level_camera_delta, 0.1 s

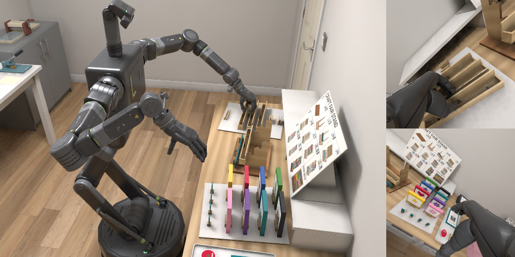R -31 766 956, 0 100 0, 99 0 -16, 96, tips 15 -12 123, 21 106 124, 4 106 125, -13 107 122, -28 104 102. L 292 1068 1711, 0 100 0, -96 0 29, 16, tips 15 -31 124, 23 -62 126, 6 -62 125, -10 -40 66, -21 -39 60. Base. Camera 1128, -1 57 82, 100 1 0

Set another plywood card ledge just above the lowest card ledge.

R500500500t500500500i500500500m500500500r500500500l500500500 L501500500500500500499t500499500i500501500m500500500r500500500l500500500 B500500500
